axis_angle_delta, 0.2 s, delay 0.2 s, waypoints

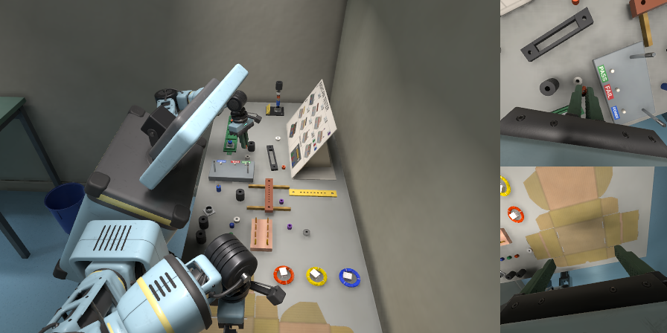R 341 -364 278, 0 0 -100, 0 -100 0, 110. L 316 496 84, 15 -10 -98, -58 -82 0, 9. Base. Camera 388 -695 983, -3 76 -65, 100 4 0

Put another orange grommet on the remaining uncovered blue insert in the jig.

right position: 0.0 0.0 0.0; rotation: -0.89 0.35 0.29 0.1
left position: -5.9 6.7 -0.1; rotation: 0.69 0.72 -0.06 0.7; gripper: 0.0
base: 0.0 0.0 0.0
